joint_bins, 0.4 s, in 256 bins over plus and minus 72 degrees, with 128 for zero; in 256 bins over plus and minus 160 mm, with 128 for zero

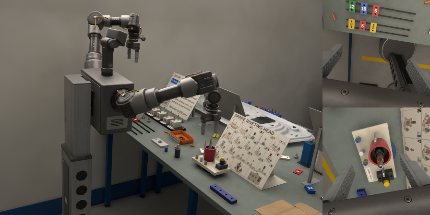R joints 121 37 -122 100 -74 21 -125, 536 -319 204, 1 0 -100, 100 6 1, 78. L joints -7 147 25 102 -84 57 123, 389 419 462, 0 0 -100, 0 -100 0, 110. Torso joints 748. Base. Camera -649 -1840 961, 47 82 -32, 88 -47 7

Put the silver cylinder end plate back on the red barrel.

126 114 140 143 131 127 159 182 128 128 128 129 128 128 129 255 129 128 128 128
